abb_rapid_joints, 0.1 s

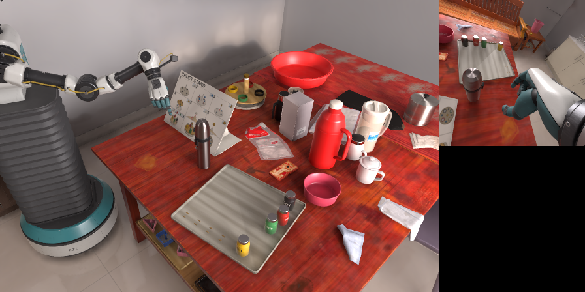R joints 66 11 51 -32 -99 83, 632 -452 321, 22 -4 -97, -14 -99 1, 31, tips 15 15 124, 15 79 125, 6 44 74, -10 40 66, -22 39 60. Torso joints 341. Base. Camera 416 -1667 1124, 26 72 -64, 94 -34 0
MoveAbsJ [66.1,11.5,50.6,-32.5,-99.1,82.7], vmax, fine, tool0;
g_MoveTo 30.8;
Set_thumb [14.9,15.2,124.0];
Set_index [15.4,78.5,125.0];
Set_middle [5.8,43.6,74.3];
Set_ring [-10.0,40.3,66.1];
Set_little [-21.6,39.1,59.8];
Set_torso [341.1];
Set_base [0.0,0.0,0.0];

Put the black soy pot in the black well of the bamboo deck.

MoveAbsJ [66.1,11.5,50.5,-32.5,-99.1,82.7], vmax, fine, tool0;
g_MoveTo 31.1;
Set_thumb [15.0,15.0,124.0];
Set_index [15.3,78.7,125.0];
Set_middle [5.8,43.6,73.7];
Set_ring [-10.0,40.3,66.4];
Set_little [-21.4,39.2,59.9];
Set_base [-20.1,-13.4,0.3];
